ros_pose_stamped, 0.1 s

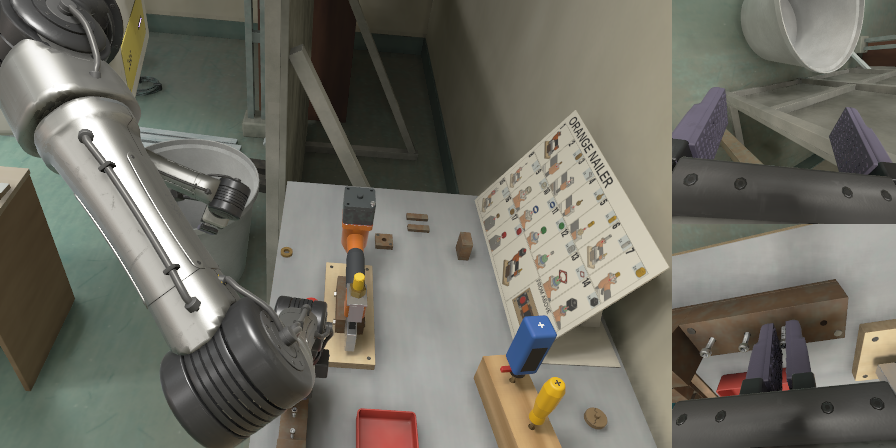R 307 -308 66, 0 0 -100, 17 98 0, 8. L 161 236 -11, -25 65 -72, 38 75 54, 94. Base. Camera 236 -800 891, 16 72 -67, 99 -14 8
right_pose: {position: {x: 0.3070, y: -0.3078, z: 0.0661}, orientation: {x: 0.087, y: 0.996, z: 0.000, w: 0.001}}
right_gripper: {position: 0.0082}
left_pose: {position: {x: 0.1613, y: 0.2360, z: -0.0109}, orientation: {x: -0.140, y: -0.917, z: -0.324, w: 0.184}}
left_gripper: {position: 0.0940}
base: {forward: 0.0000, left: 0.0000, turn_left: 0.000}

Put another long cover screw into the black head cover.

right_pose: {position: {x: 0.3073, y: -0.3072, z: 0.0981}, orientation: {x: 0.087, y: 0.996, z: 0.000, w: 0.002}}
right_gripper: {position: 0.0000}
left_pose: {position: {x: 0.1613, y: 0.2358, z: -0.0109}, orientation: {x: -0.140, y: -0.917, z: -0.324, w: 0.184}}
